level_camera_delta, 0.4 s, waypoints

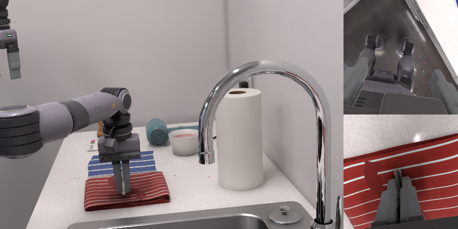R -144 432 1110, 1 100 1, -100 1 -10, 8. L -486 184 1403, 0 100 0, 77 0 -64, 94. Camera 465, -2 23 97, 100 7 0

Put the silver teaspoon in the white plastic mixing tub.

R501430501500499500492 L500500500
